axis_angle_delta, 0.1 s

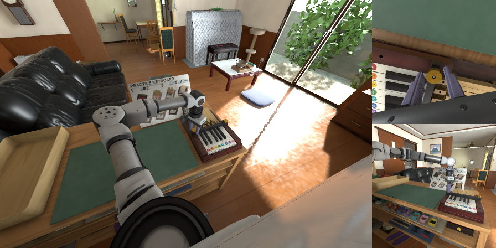R 684 -255 101, 0 1 -100, 89 45 0, 37. Base. Camera 245 -29 662, 65 -25 -72, -37 -93 0

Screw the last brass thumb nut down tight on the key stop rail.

position: 0.1 -0.1 0.0; rotation: 0.00 0.00 1.00 9.0; gripper: 4.2
base: 0.0 0.0 0.0
